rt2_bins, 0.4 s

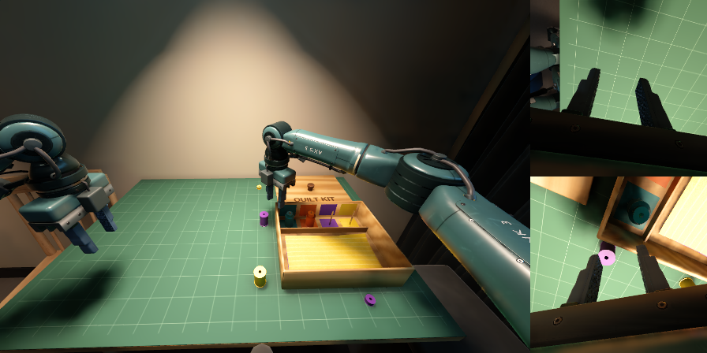R 558 -41 909, -1 0 -100, -80 -60 1, 43. L 373 335 966, -1 0 -100, 100 1 -1, 44. Base. Head -1 31. Camera 119 -1 1259, 86 -1 -52, -2 -100 0

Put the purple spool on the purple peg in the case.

0 130 151 121 128 127 108 156 128 128 128 128 128 128 152 128 128 128 128 128
